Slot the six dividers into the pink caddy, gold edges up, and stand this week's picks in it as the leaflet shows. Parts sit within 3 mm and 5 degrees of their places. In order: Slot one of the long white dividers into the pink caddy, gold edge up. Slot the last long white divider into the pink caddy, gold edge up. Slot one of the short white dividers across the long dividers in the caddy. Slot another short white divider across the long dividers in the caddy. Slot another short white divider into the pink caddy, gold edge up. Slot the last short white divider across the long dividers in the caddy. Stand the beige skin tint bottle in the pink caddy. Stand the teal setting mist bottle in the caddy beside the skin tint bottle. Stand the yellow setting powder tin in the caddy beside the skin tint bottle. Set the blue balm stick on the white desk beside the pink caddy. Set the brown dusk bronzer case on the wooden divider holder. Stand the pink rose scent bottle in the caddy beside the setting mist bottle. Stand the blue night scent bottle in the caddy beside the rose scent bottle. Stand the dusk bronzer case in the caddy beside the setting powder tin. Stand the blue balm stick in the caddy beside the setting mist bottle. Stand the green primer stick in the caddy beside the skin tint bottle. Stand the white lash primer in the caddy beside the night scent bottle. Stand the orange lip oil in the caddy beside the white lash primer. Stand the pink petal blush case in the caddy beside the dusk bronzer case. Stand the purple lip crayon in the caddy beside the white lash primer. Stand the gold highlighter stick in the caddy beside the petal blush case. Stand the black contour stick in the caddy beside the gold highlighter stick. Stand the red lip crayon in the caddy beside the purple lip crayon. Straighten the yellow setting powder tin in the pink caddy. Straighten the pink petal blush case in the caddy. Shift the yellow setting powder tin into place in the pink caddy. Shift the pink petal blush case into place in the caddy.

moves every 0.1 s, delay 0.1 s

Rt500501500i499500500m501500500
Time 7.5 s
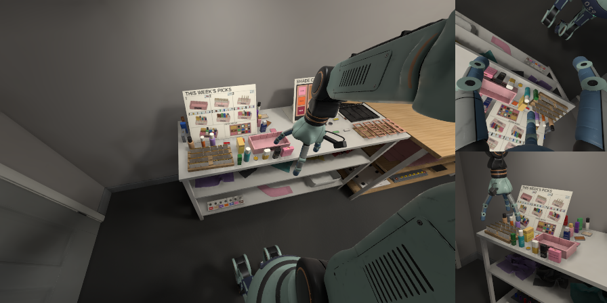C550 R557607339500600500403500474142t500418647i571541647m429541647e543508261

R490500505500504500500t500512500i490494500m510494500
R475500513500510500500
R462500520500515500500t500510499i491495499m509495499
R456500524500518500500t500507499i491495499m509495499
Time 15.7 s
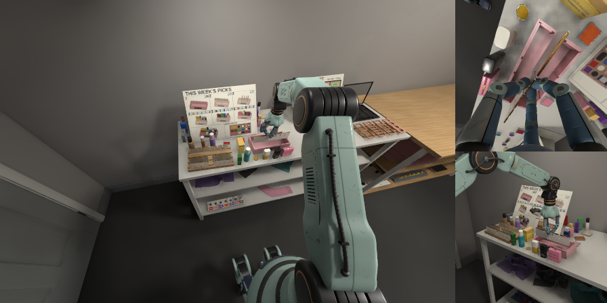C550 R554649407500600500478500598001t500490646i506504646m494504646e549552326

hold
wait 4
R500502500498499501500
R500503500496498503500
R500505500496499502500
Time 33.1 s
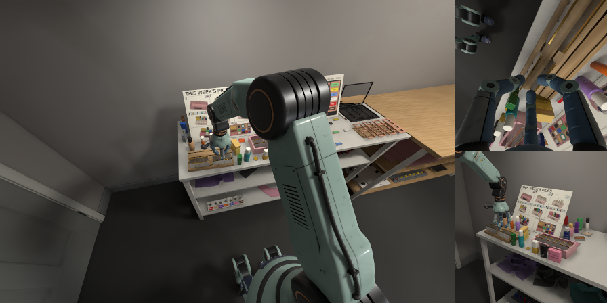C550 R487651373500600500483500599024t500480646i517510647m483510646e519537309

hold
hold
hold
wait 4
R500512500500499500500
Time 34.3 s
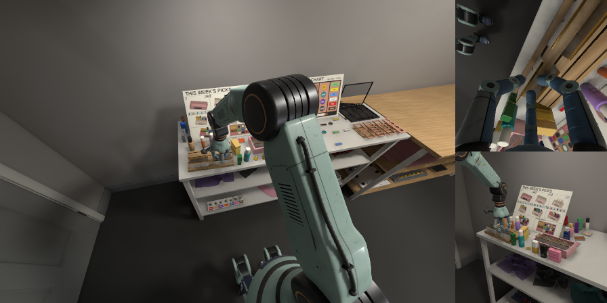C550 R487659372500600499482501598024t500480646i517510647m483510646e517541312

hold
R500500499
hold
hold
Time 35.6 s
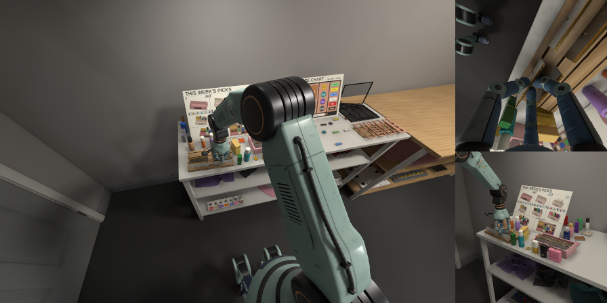C550 R487662372500600500483500598006t500489647i509506648m490506647e517542313

Rm505497500
Rt500499499m505497499
Rt500504498i497498498m503498498
Rt500508497i492495496m506496495
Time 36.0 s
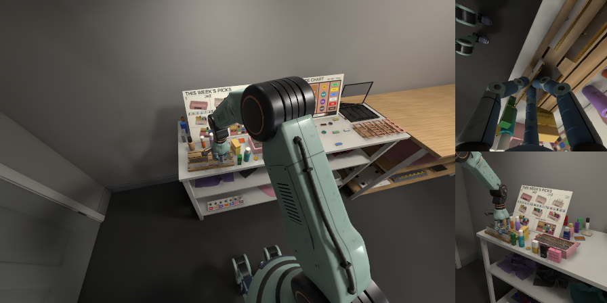C550 R487662372500600500482500598004t500487647i508505647m493504647e517542313

Rt500511496i488493494m509494493
Ri489493493m510494493
R500491500500498500500t500509496i490493494
R501476501500496500500t500509495
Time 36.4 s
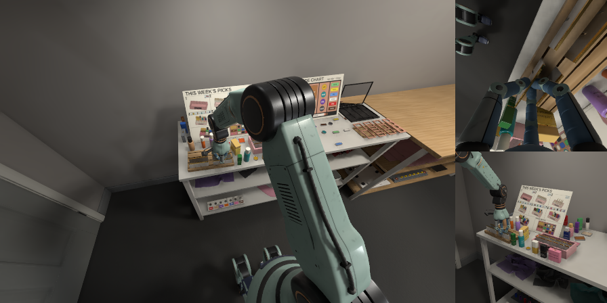C550 R487661372500600500482500598001t500490647i506504646m494504646e517542313

R505463502501491500500
R511456505500484500500
R520458509500479500500
R531465515500477500500
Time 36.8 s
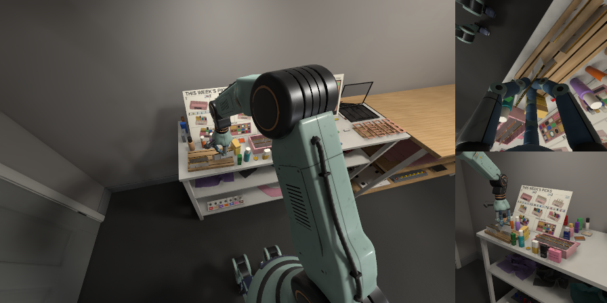C550 R490645374500600500465500594001t500490646i506504646m494504646e521536308

R539477519500478499500
R543488521500478499500
R545495522500478499500
R546498522499478500500
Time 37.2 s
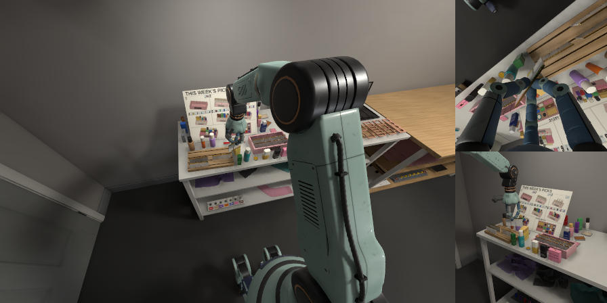C550 R507636382500600500436500577001t500490646i506504646m494504646e528532307

R546500523500478500500
R546501523500478499500
R545500522500477499500
R546500522500477500500
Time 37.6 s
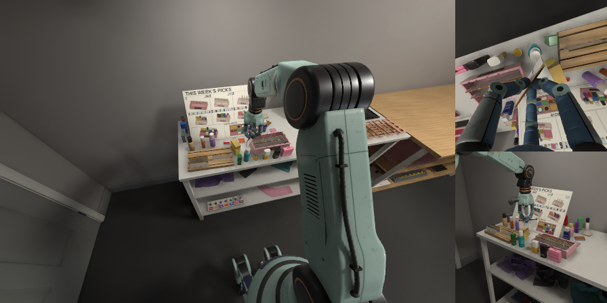C550 R527636392500600500414500551001t500490646i506504646m494504646e536536313

R546500522501478500500
R546500522501478500500
R545501522500478499500
R545503522500478499500
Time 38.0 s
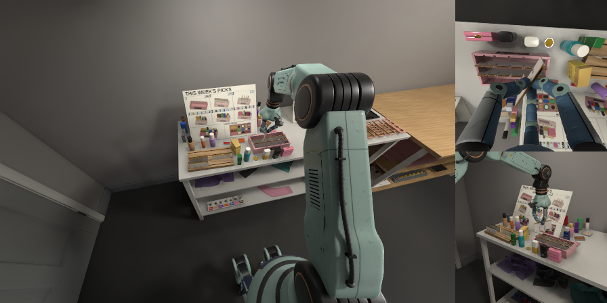C550 R545636401499600500403499524001t500490646i506504646m494504646e544542319

R543509521501478500500
R539517519501479500500
R529522515500482499500
R515522509500487499500
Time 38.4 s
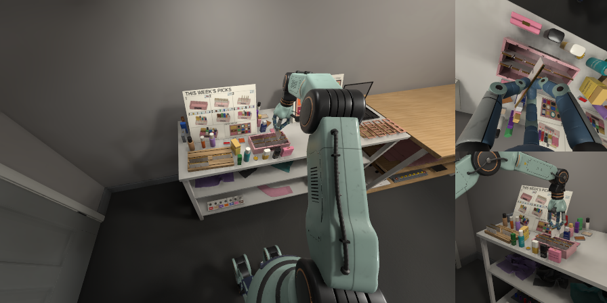C550 R565642411500600500401500488001t500490646i506504646m494504646e553553327

R506516503501491500500
R502508501501496500500
hold
hold
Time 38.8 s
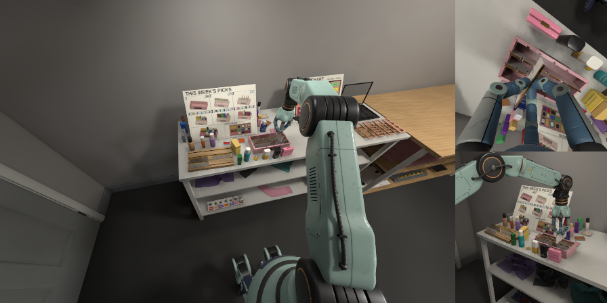C550 R568647412500600500403500477001t500490646i506504646m494504646e556559330

hold
hold
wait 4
R500503500498500498500
R500506500496500496500
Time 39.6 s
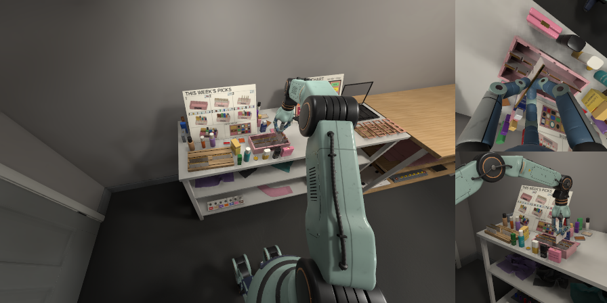C550 R568647412500600500403500477001t500490646i506504646m494504646e555559329

R499507501495500496500
R499506500495500497500
R500506500497500498500
R500506500499500499500
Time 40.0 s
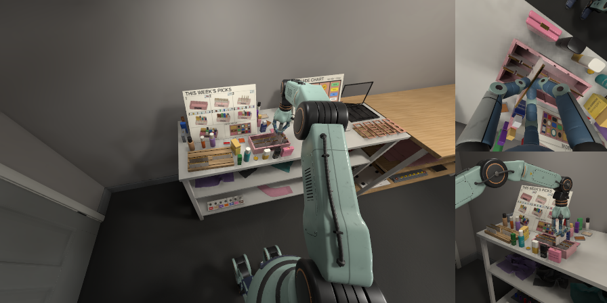C550 R568650412505600493403504477001t500490646i506504646m494504646e554565332

R500504501
R500502502
R500501503
R499501503
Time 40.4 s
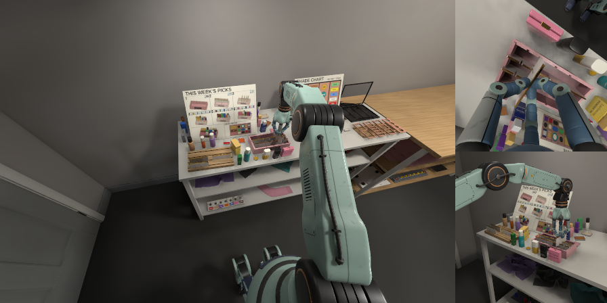C550 R568652413506600493403504477001t500490646i506504646m494504646e554567333

R500503501502500500500
R500504499504500501500
R500503498505500501500
R501505497504500501500
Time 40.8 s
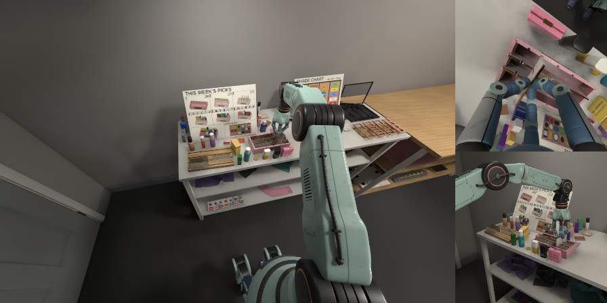C550 R568653413506600495403504477001t500490646i506504646m494504646e554566333

R501511498503500501500
R500515499
R500511499
R500504500
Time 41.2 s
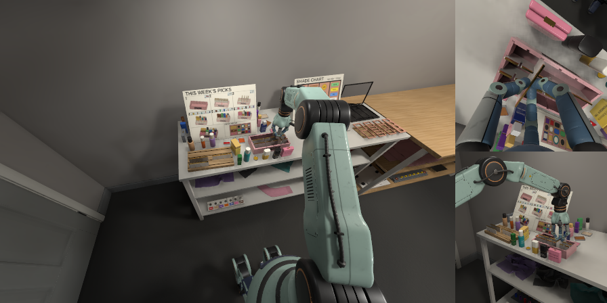C550 R568656412505600500403504477001t500490646i506504646m494504646e554563332

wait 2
Rt500505498i495497497m505497497
Rt500501500i499500500m501500500
Rt500498500i502501500m498501500
Rt500496500i504502500m496502500
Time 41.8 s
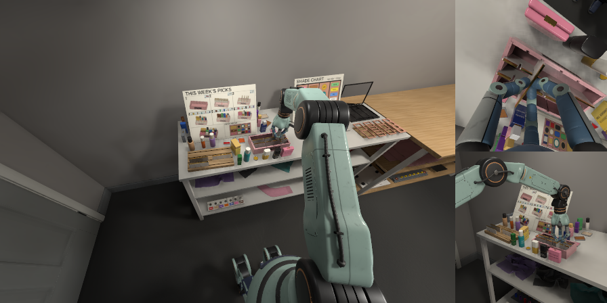C550 R568658412505600500403504477002t500489647i506505646m494505646e554564332

Rt500496499
Ri503501500
Rt500499500i503501500m497501500
Ri503501500m497501500
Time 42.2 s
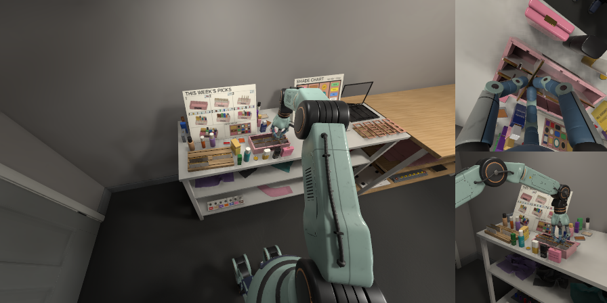C550 R568658412505600500403504477010t500485646i510507646m490507646e554564332

R500496500
R500487500
R500482500
R500484499
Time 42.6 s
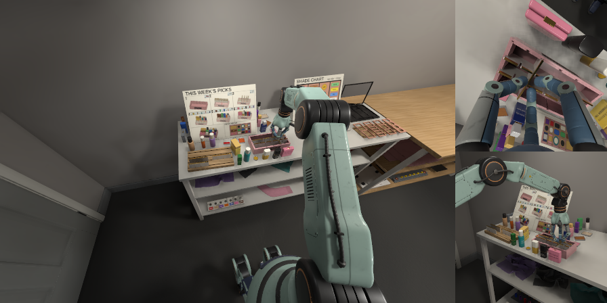C550 R568656412505600500403504477014t500485647i513508646m488508646e554562331

R500489500
hold
R500499500
hold
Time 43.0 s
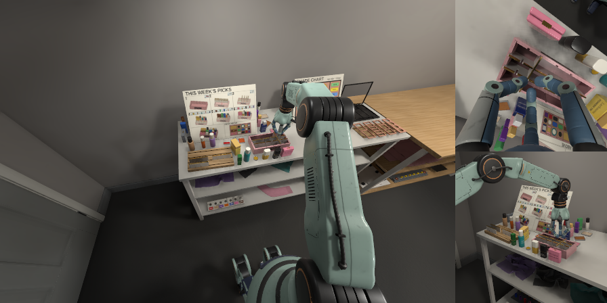C550 R568651412505600500403504477014t500485647i513508646m487508646e554560330

hold
hold
hold
hold
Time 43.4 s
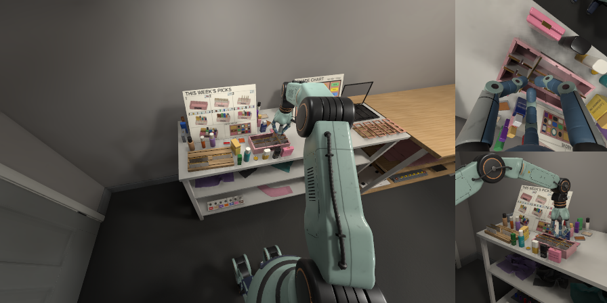C550 R568651412505600500403504477014t500485647i513508646m487508646e554560330

hold
hold
hold
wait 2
R488491496500508500500t500495500i505502500m495502500
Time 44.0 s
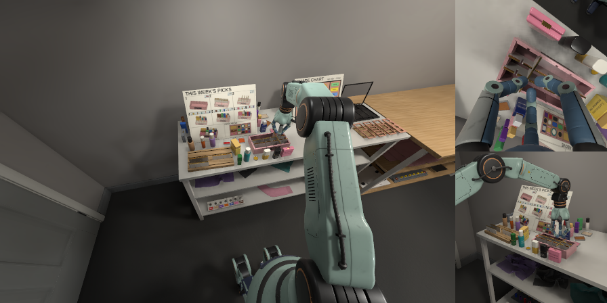C550 R568651412505600500403504477014t500485647i513508646m487508646e554560330

R475484490500517500500
R462486485501523500500
R454493483501525501500
R451497482501526501500
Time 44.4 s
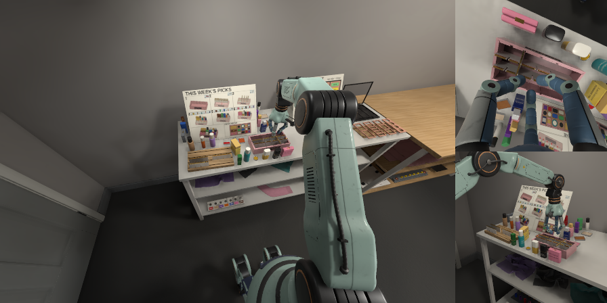C550 R558646409504600500400504498023t500480647i517509646m483510646e549553327

R451499482501527501500
R451500481501527501500
R451500482500526501500
R451500482500526501500
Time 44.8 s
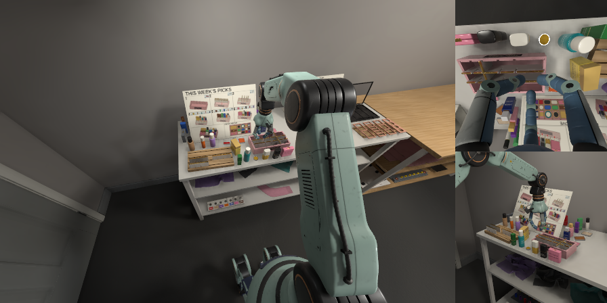C550 R537645400503600500407503538024t500480647i518510646m482510646e540545321

R452500482500526501500
R452499482501527501500
R452500482501527501500
R452501482500526501500
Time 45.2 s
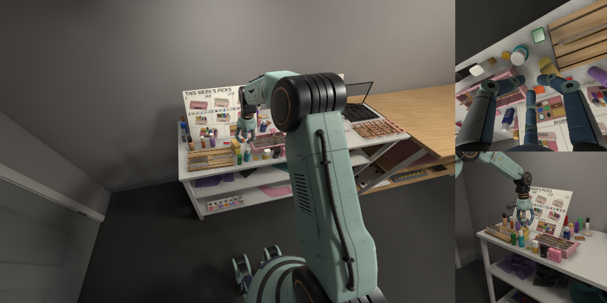C550 R515645392502600500429502571024t500480647i518510646m482510646e531541317

R452503483500526501500
R454506483500526501500
R457510484500524502500
R469514489500519502500
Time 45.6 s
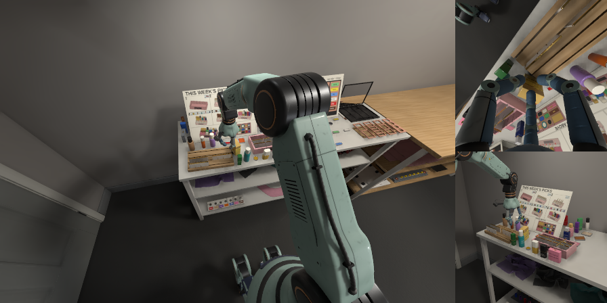C550 R495647385502600500462501592024t500480647i518510646m482510646e522541314

R483515494500514501500
R493510497500508500500
R498504499
hold
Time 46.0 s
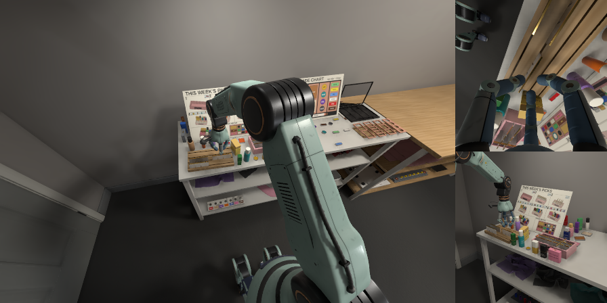C550 R485652381501600500483500599024t500480647i518510646m482510646e517543314

hold
R500500500
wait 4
R500512500
R500523500
